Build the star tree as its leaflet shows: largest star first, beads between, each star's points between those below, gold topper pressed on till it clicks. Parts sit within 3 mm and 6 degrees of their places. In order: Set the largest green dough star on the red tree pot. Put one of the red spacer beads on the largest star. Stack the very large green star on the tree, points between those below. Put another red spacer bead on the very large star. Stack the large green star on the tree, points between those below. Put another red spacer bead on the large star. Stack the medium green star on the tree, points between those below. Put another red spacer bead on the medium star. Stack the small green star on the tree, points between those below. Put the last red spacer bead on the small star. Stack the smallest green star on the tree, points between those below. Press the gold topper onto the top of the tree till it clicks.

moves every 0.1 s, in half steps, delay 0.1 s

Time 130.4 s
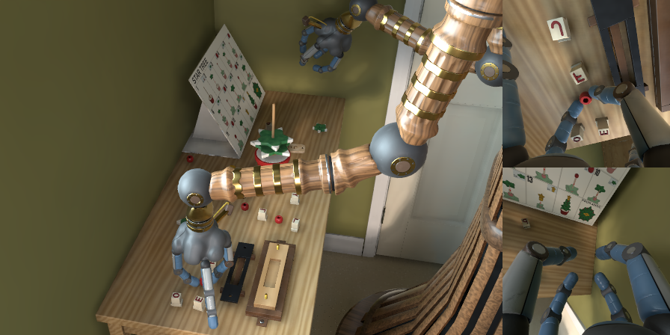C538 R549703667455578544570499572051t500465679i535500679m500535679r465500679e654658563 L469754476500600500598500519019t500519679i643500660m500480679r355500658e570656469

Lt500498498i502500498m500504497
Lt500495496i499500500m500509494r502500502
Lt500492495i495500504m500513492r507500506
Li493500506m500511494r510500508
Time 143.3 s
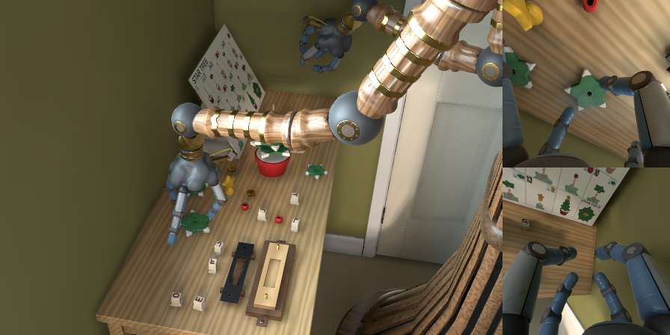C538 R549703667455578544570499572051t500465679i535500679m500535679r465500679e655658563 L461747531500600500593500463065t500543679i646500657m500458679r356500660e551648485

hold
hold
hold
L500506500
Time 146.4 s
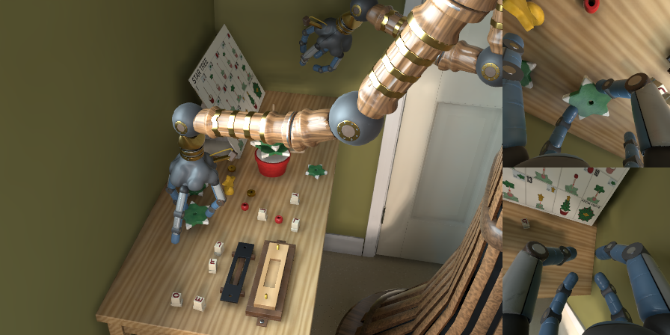C538 R549703667455578544570499572051t500465679i535500679m500535679r465500679e655658563 L462745532500600501594500466051t500535678i627500672m500465678r376500674e552649485

L525482510500474500500t500493498i498500501m500510496r505500502
L530494513500470500500i499500500r506500502
L532500512499468499500
L530498513499468499500t500493497i498500501m500510496
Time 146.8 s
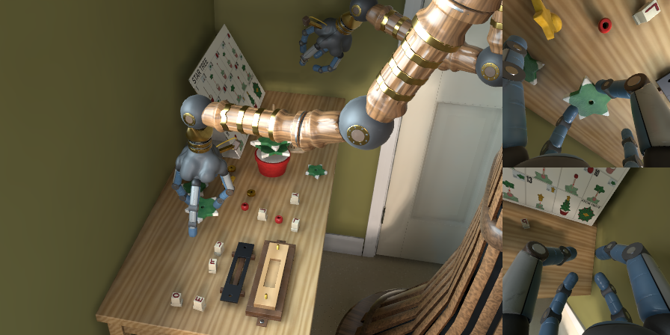C538 R549703667455578544570499572051t500465679i535500679m500535679r465500679e655658563 L468743535500600500599500488049t500534678i623500674m500465678r384500676e557651485

L530498513500468500500i496500502r501500501
L533500513500468500500
L542500516500470500500
L550498522500470500500
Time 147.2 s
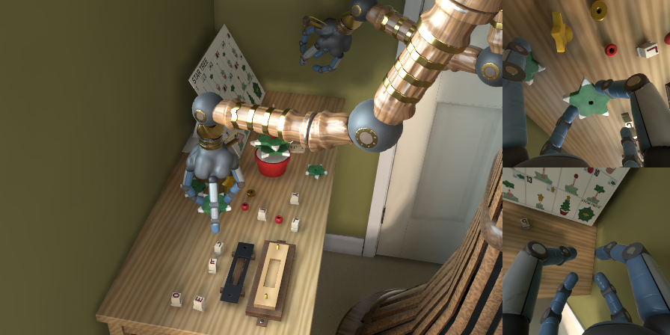C538 R549703667455578544570499572051t500465679i535500679m500535679r465500679e655658563 L475743538500600500599500513048t500534678i620500676m500466678r385500677e562652484

L565500528500474500500i498500501m500510496
L573500534500482500500
L566510529501488499500
L548522521501494499500
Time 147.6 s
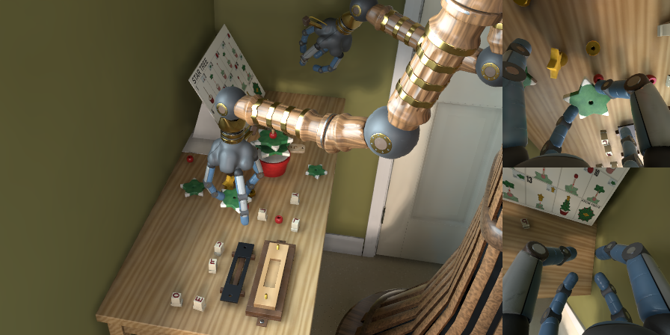C538 R549703667455578544570499572051t500465679i535500679m500535679r465500679e655658563 L488744544500600500596501527048t500534678i618500676m500466677r385500677e569655482

L528528510
L510526502
L501520499
L500512497
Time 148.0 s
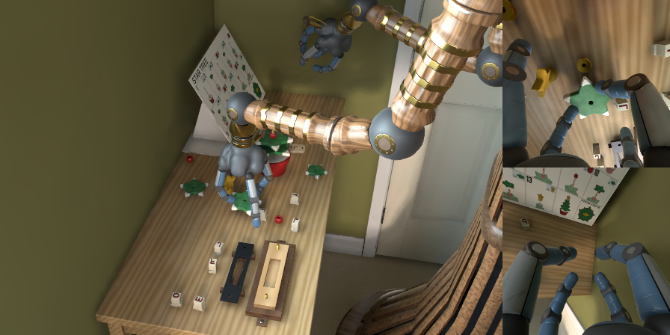C538 R549703667455578544570499572051t500465679i535500679m500535679r465500679e654658563 L493750547500600500596500529047t500534677i618500677m500467677r385500677e571655482

hold
L501500499
hold
hold
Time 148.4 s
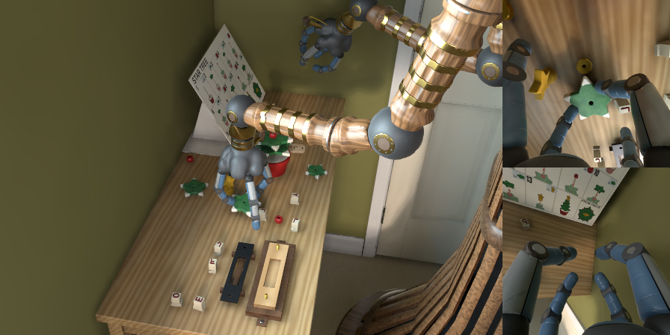C538 R549703667455578544570499572051t500465679i535500679m500535679r465500679e655658563 L493751547500600500596500529047t500533677i618500677m500467677r385500677e571655482

hold
Lt500495499m500506498
L501496499t500498499m500502499
Lt500501500m500499500
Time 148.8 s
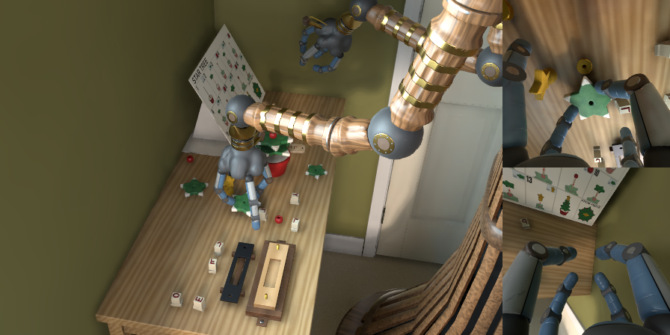C538 R549703667455578544570499572051t500465679i535500679m500535679r465500679e654658563 L493751547500600500596500529047t500533678i618500677m500467677r385500677e571655482

Lt500502500m500499500
Lt500502500m500498500
L500500497t500503500m500498500
L500502497t500506500i505500497m500494500r494500497
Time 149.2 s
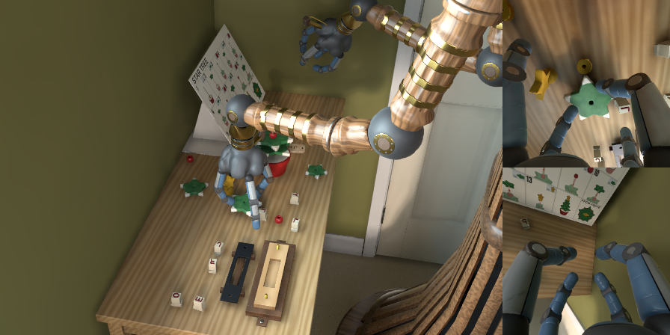C538 R549703667455578544570499572051t500465679i535500679m500535679r465500679e655658563 L493751547500600500596500529052t500536678i618500677m500465678r385500677e571655482

L501504499t500513501i516500491m500488501r483500491
Lt500518501i517500490m500482501r480500488
Lt500513501i516500489r481500488
Li511500491r486500490
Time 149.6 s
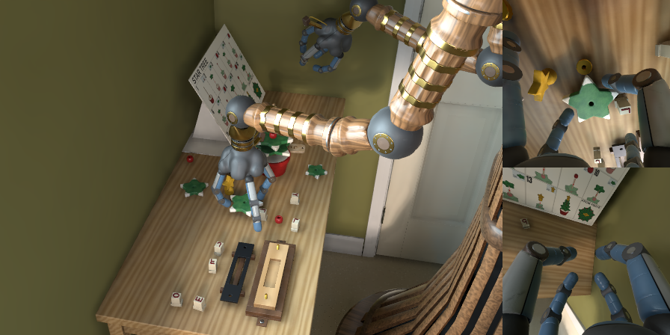C538 R549703667455578544570499572051t500465679i535500679m500535679r465500679e655658563 L493751547500600500596500529085t500554679i634500667m500449679r366500666e571655483

Li511500491r490500492
Lr494500495
L504500496500504500500m500499500r496500497
L509500495500510500500
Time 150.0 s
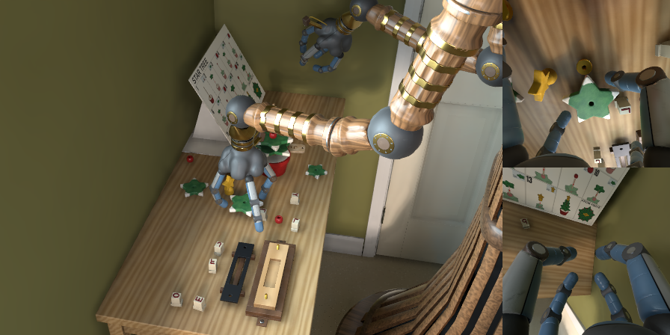C538 R549703667455578544570499572051t500465679i535500679m500535679r465500679e655658563 L493751547500600500596500527090t500555679i645500658m500445679r355500658e571655482

L515500492501518501500i501500499r499500499
L519500488501526501500
L516500488500530500500
L509500489500528500500
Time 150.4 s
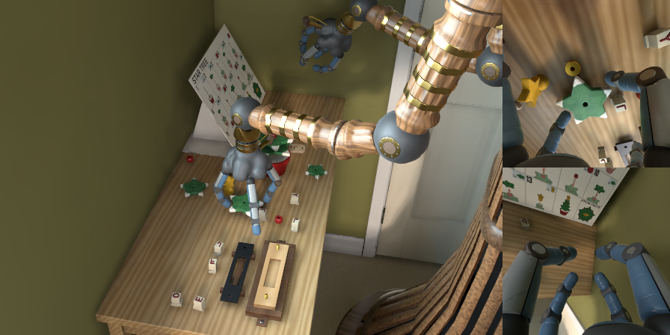C538 R549703667455578544570499572051t500465679i535500679m500535679r465500679e655658563 L496752545500600500599500513090t500555679i646500658m500445679r354500658e574656480

L502500490500522500500
L500502492500514500500
L500500494500506500500
hold
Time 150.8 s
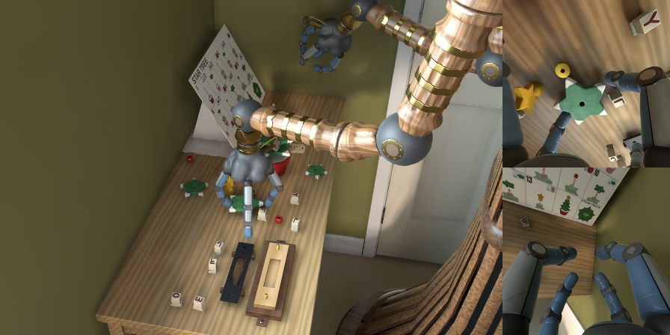C538 R549703667455578544570499572051t500465679i535500679m500535679r465500679e654658563 L496752543500600500600500498090t500555679i646500658m500445679r354500657e575656479

L501498499
hold
Lt500497500m500502500
Lt500495500m500508500
Lt500495500m500510500
Lt500495500m500504500
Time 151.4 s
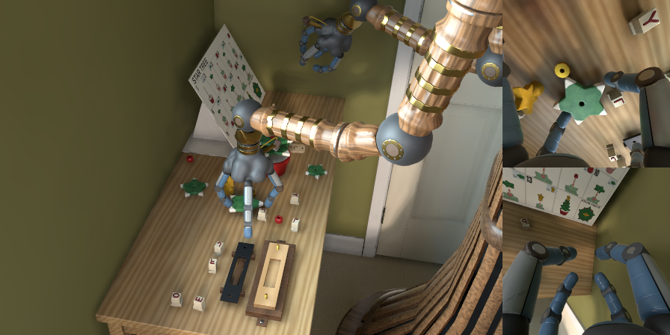C538 R549703667455578544570499572051t500465679i535500679m500535679r465500679e654658563 L496752543500600500600500498083t500551679i646500658m500449679r354500657e575656479

Lt500498499
Lt500496499i496500504m500502499r504500504
Lt500496499i493500506m500505499r507500506
Li493500506r507500506
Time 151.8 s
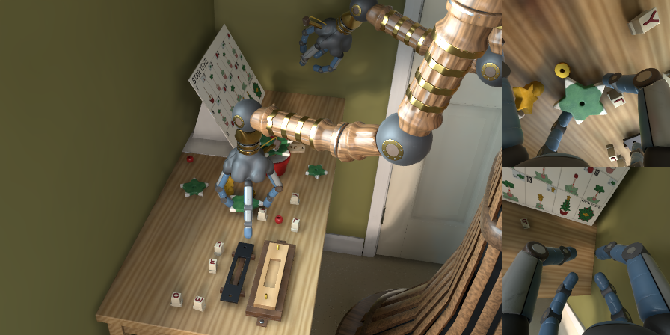C538 R549703667455578544570499572051t500465679i535500679m500535679r465500679e654658563 L496752543500600500600500498080t500550679i645500659m500450679r355500659e575656479

Li496500503r504500503
Li496500503r504500503
Lr504500503
L501494499i496500503r504500503
L501490499
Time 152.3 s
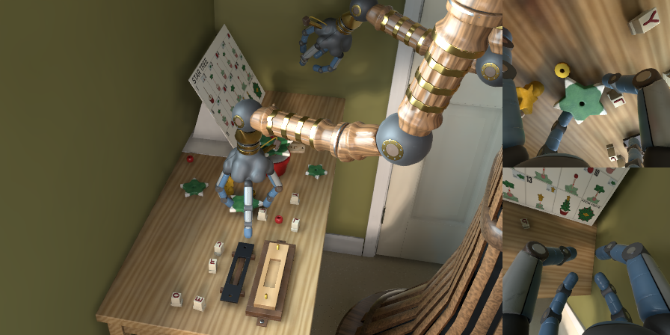C538 R549703667455578544570499572051t500465679i535500679m500535679r465500679e654658563 L496752543500600500600500498079t500549679i637500665m500450679r363500665e575656479

L501484499
L503478497
L501474499
L501476499
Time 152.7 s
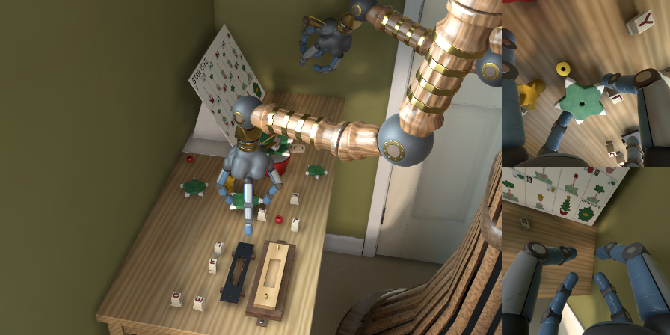C538 R549703667455578544570499572051t500465679i535500679m500535679r465500679e654658563 L496748543500600500600500498078t500549679i635500667m500451679r365500666e576657478

L500486497
hold
L500498500
hold
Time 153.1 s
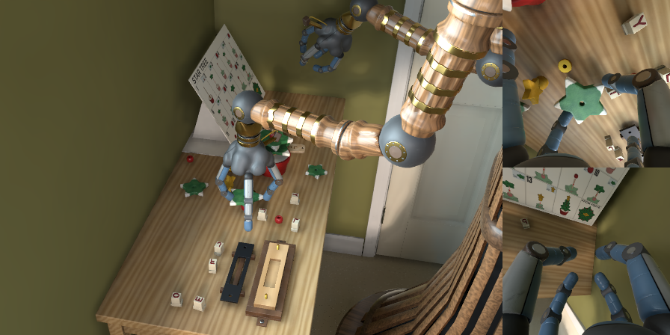C538 R549703667455578544570499572051t500465679i535500679m500535679r465500679e654658563 L496746543500600500600500498078t500549679i635500667m500451679r365500666e576657478

L501498499
hold
L501490499
L501478499
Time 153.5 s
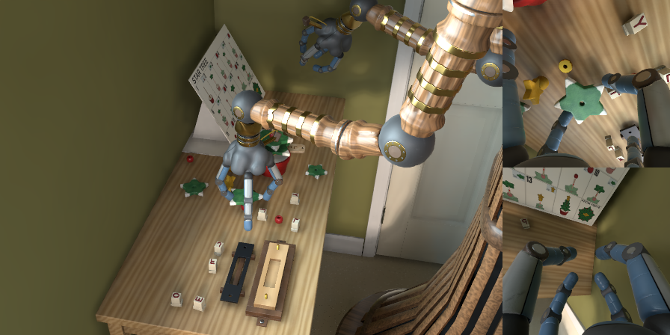C538 R549703667455578544570499572051t500465679i535500679m500535679r465500679e654658563 L496745544500600500600500498078t500548679i635500667m500451679r365500666e576657478

L501456501500496500500
L504430507500490500500
L506412516501482499500
L504404526501476499500m500505499
